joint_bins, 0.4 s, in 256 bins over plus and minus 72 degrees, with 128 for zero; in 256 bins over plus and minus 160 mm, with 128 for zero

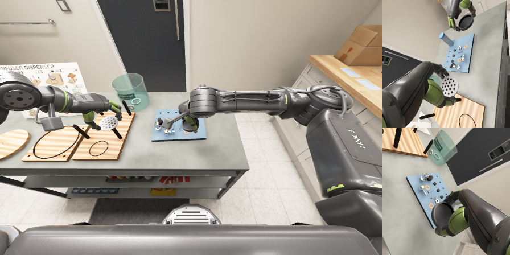R joints 86 23 -88 116 50 -83 62, 446 5 193, 9 -15 -99, 87 50 0, 69, tips 15 3 124, 24 86 126, 7 87 125, -10 42 57, -22 41 52. L joints 67 85 -57 125 90 -62 -8, 406 303 246, 11 12 -99, -71 71 1, 57, tips 15 -10 125, 24 -83 125, 6 -83 125, -10 -42 58, -22 -41 52. Torso joints 458. Base. Head 0 52. Camera 99 -2 600, 62 0 -78, 0 -100 0

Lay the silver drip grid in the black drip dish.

128 128 128 128 128 128 128 143 128 128 128 128 128 128 128 128 128 128 128 128 128 128 128 128 128 128 128 128 128 128 113 128 128 128 128 128 128 128 128 128 128 128 128 128 128 128 128 125 189 128 128 128
